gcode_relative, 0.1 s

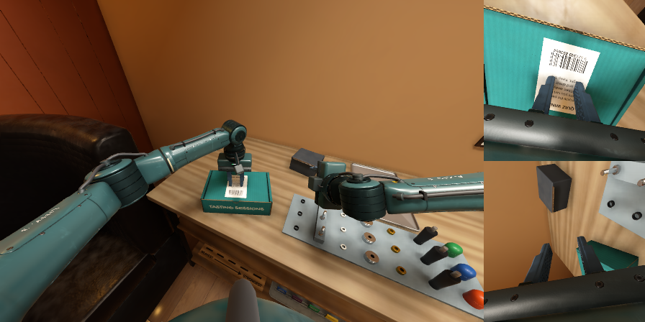R 483 -217 182, 85 -4 -53, -53 4 -85, 40. L 555 24 90, 1 -1 -100, 5 100 -1, 30. Base. Camera 117 1 513, 81 0 -59, 0 -100 0

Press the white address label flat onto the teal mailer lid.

T2 G91 G1 X-0.4 Y0.7 Z-1.6
